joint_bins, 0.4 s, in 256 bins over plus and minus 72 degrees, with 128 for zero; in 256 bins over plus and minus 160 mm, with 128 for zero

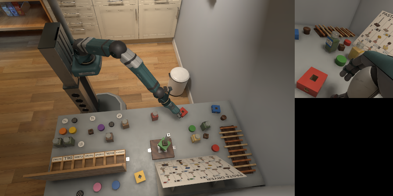R joints 37 61 73 1 29, 669 -424 83, 32 12 -94, 50 -86 6, 43, tips 15 18 124, 21 76 125, 5 76 125. Torso joints 696. Base. Camera 364 -888 1115, 9 50 -86, 99 -13 3

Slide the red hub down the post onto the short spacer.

126 131 123 131 127 116 128 128 128 128 128 128 128 128 128 128 128 128 128
